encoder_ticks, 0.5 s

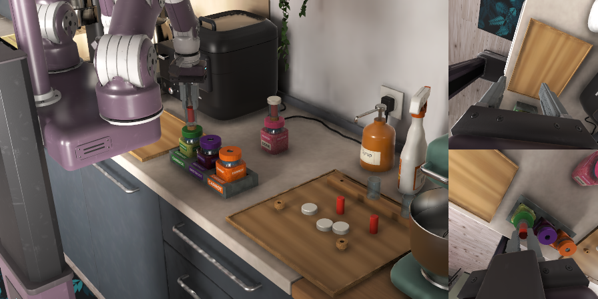R joints -43 50 22 69 1 38 -2, 410 146 186, 0 2 -100, 70 -72 -1, 18. L joints 36 29 35 104 0 13 -116, 323 380 179, -1 -1 -100, 99 16 -1, 69. Torso joints 961. Base. Camera -495 -1311 914, 51 73 -46, 81 -59 -5
1555,2618,2303,2834,2063,2476,2026,18,2457,2379,2446,3229,2045,2193,724,69,961,0,0,2048

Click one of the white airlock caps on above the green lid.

1556,2619,2303,2833,2063,2478,2026,33,2457,2379,2446,3229,2045,2193,724,69,961,0,0,2048
